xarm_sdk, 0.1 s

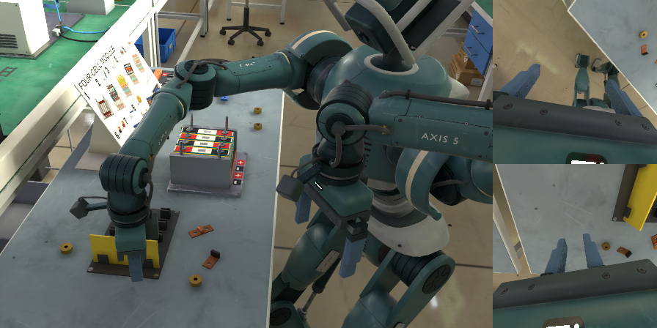R 558 28 148, -1 1 -100, -27 -96 -1, 28. L 328 257 330, 0 0 -100, 0 -100 0, 110. Base. Camera 675 678 824, -37 -73 -57, -90 43 4
right.set_servo_cartesian([557.6, 28.0, 147.9, -179.4, 0.6, -15.7])
right.set_gripper_position(217)
left.set_servo_cartesian([328.4, 256.7, 329.9, 180.0, 0.0, 0.1])
left.set_gripper_position(850)
base.move(0.0, 0.0, 0.0)

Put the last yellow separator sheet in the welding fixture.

right.set_servo_cartesian([561.8, 4.3, 147.9, -179.4, 0.6, -17.7])
left.set_servo_cartesian([328.4, 256.6, 329.9, 180.0, 0.0, 0.1])
base.move(0.0, -0.1, 0.0)
